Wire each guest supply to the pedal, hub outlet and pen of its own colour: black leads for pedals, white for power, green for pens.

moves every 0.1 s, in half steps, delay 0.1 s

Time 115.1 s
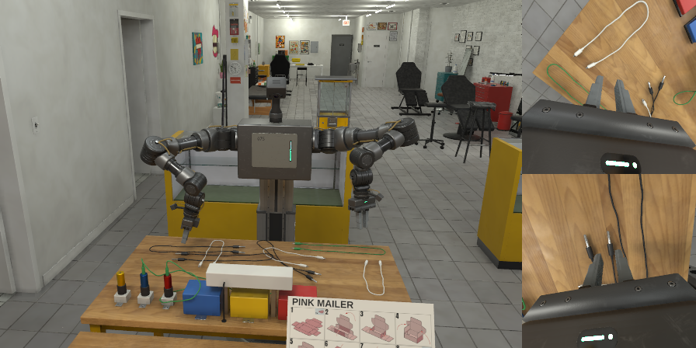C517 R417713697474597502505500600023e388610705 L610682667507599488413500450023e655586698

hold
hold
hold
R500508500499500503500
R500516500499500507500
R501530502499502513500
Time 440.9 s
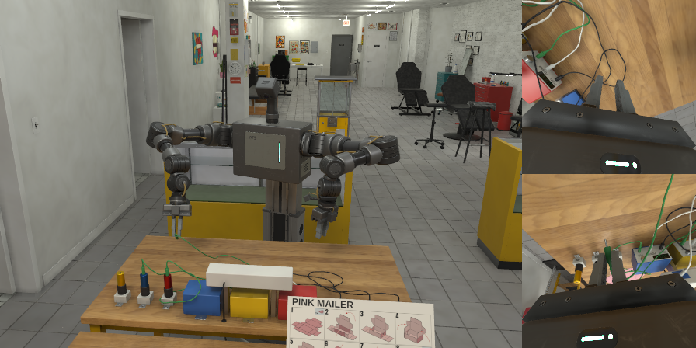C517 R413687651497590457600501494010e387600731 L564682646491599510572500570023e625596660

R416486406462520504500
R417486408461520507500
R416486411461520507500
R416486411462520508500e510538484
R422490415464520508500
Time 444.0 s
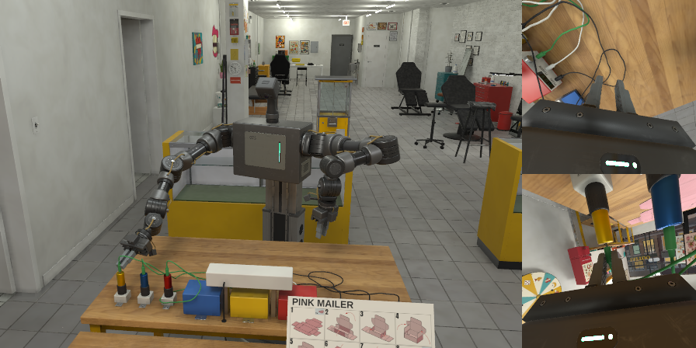C517 R373695608461541418590500457010e402636721 L564682646491599510572500570023e625596660

R502530499
hold
hold
R502532499
R502534499
hold
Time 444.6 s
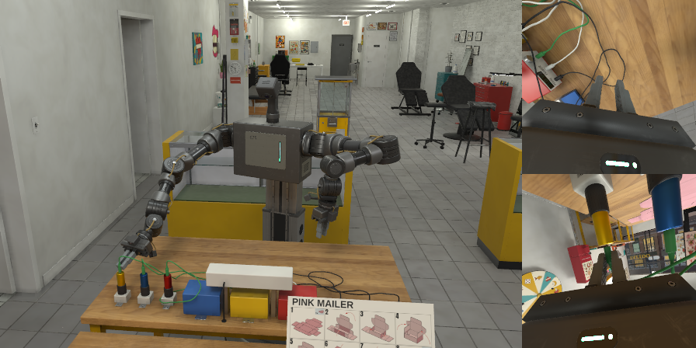C517 R373697608460540417590500457010e403638721 L564682647490599510572500570023e625596660

hold
hold
R502530499
R502532499
hold
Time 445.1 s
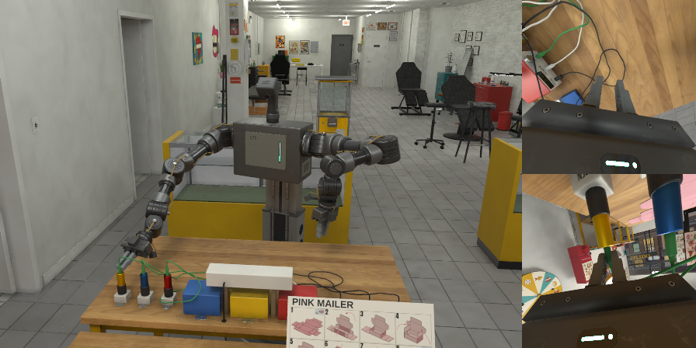C517 R373697608460539417590500457010e404638720 L564682647490599510572500570023e625596660

hold
hold
R502522499
R503512501
R502504499
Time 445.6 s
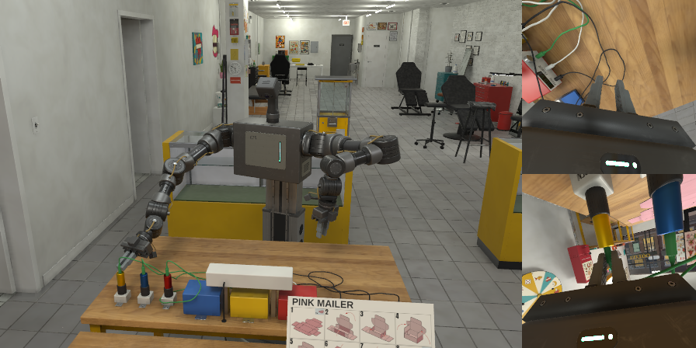C517 R373697608460539417590500457010e404638721 L564682647490599510572500570023e625596660

R502498499
R502496499
hold
hold
R503496501499500498513
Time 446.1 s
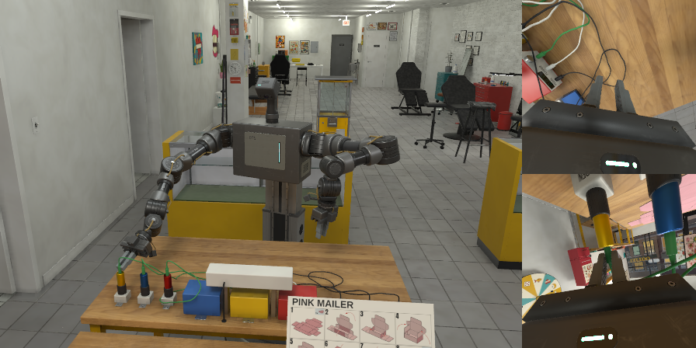C517 R373697608461542418590501457010e402636721 L564682646491599510572500570023e625596660

hold
hold
R503496501
hold
hold
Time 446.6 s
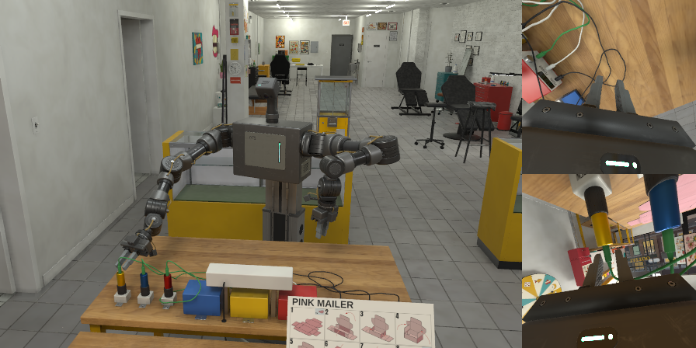C517 R373696608461542418590500457023e402635721 L564682646491599510572500570023e625596660

hold
hold
hold
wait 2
R502496504
R504488509
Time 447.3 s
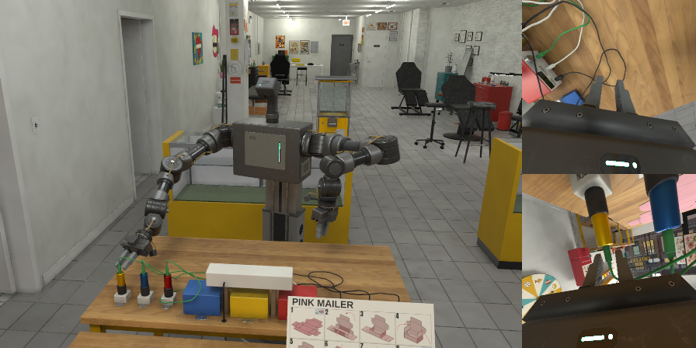C517 R373696608461542418590500457023e401635721 L564682646491599510572500570023e625596660

R508474518
R511464528
R517448536e450442529
R521440546
R529438555500498500500
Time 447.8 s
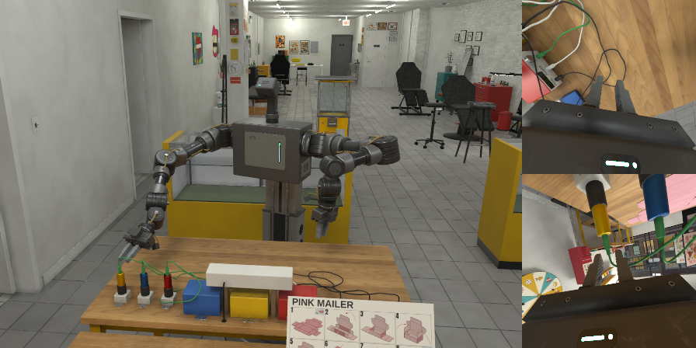C517 R376688615461542418590500457023e391624728 L564682646491599510572500570023e625596660

R539444561500496500500
R551456569500492500500
R561470576500488500500
R571486580500486500500e464470543
R577494582500484500500e470478540
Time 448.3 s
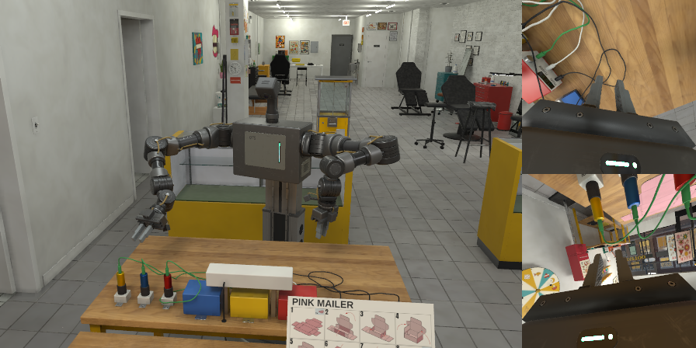C517 R388677631466542416593500463023e379614740 L564682646491599510572500570023e625596660

R582502584502484499500
R583502585502482499500
R583502585500482500500e478512539 Le500502500
R581502586500482500500e478528539
R581504586500484500500
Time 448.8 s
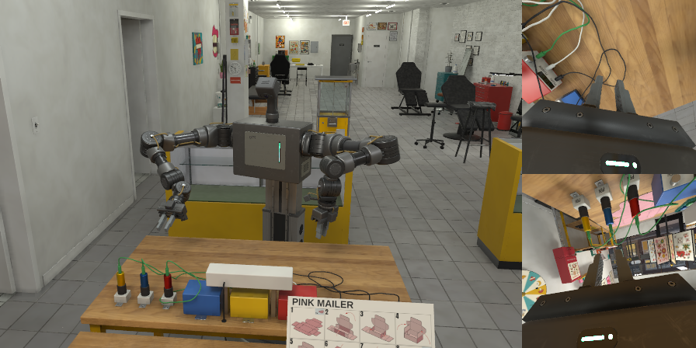C517 R409676652478542412597500476023e373614750 L564682646491599510572500570023e625596660

R580502585500484500500e485548535
R574502576500484500500e488566536
R564500563500486500500
R546502547500490500500
R529500531500494500500
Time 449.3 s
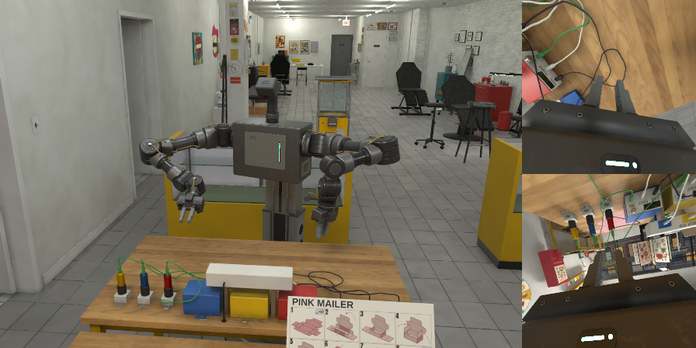C517 R425676670489543410599500488023e371625756 L564682646491599510572500570023e625596660

R513502514
hold
hold
R500500500
hold
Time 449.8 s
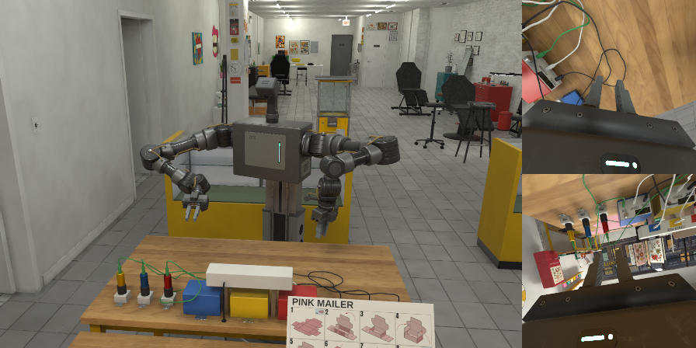C517 R429676674491543410600500490023e371631758 L564682646491599510572500570023e625596660

hold
hold
hold
hold
hold
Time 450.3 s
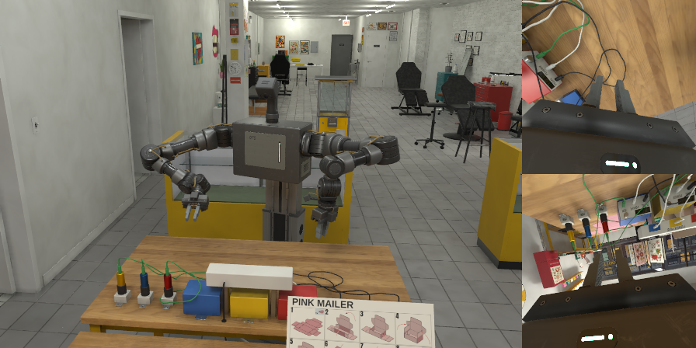C517 R429676674491543410600500490023e371631758 L564682646491599510572500570023e625596660

hold
hold
hold
hold
hold
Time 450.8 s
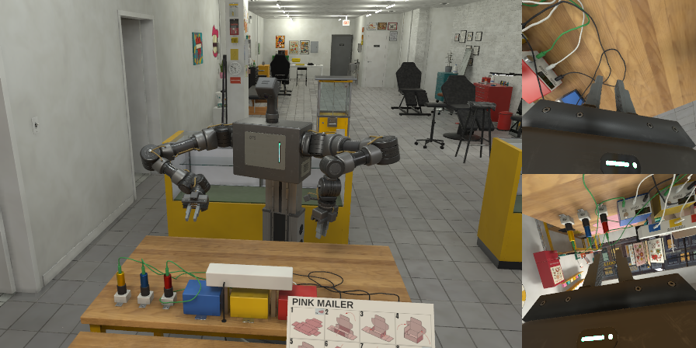C517 R429677674491543410600500490023e371631758 L564682646491599510572500570023e625596660

done
